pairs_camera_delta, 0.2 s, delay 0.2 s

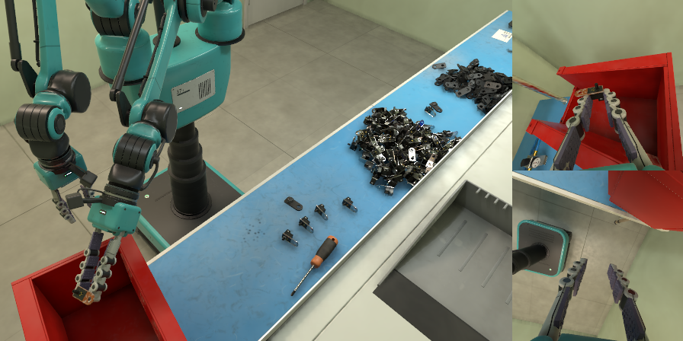R -410 88 898, -5 69 72, -65 53 -55, 42. L -301 211 697, -28 95 -13, -83 -17 53, 22. Camera 888, 5 -69 -72

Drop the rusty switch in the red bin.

R: position x=+0 y=+0 z=+0 rotation rx=-0.1 ry=+0.0 rz=+0.1 | L: position x=+1 y=+0 z=+0 grip=+40
